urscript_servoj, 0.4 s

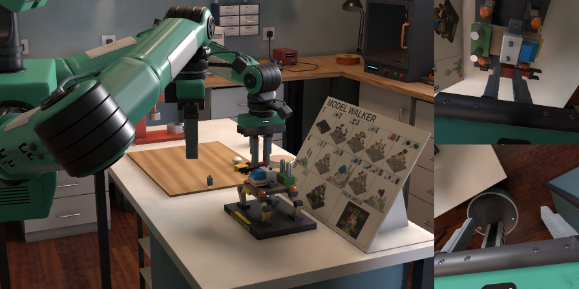R joints 132 66 -101 126 -59 102 -110, 398 -299 1110, 0 0 -100, -14 -99 0, 110. L joints 106 19 -107 85 107 -81 162, 634 49 948, 0 0 -100, -98 -18 0, 21. Torso joints 549. Base. Camera 215 -1369 1425, 20 94 -28, 98 -21 -1
servoj([2.3098, 1.1461, -1.7562, 2.1918, -1.0380, 1.7864, -1.9228]) # right
rq_move(0) # right
servoj([1.8582, 0.3355, -1.8649, 1.4769, 1.8633, -1.4074, 2.8267]) # left
rq_move(207) # left
set_torso([0.549])
set_base([0.000, 0.000, 0.0000])

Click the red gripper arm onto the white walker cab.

servoj([1.8541, 0.3289, -1.8657, 1.4736, 1.8616, -1.4051, 2.8387]) # left
rq_move(255) # left
set_base([0.000, 0.000, -0.0004])
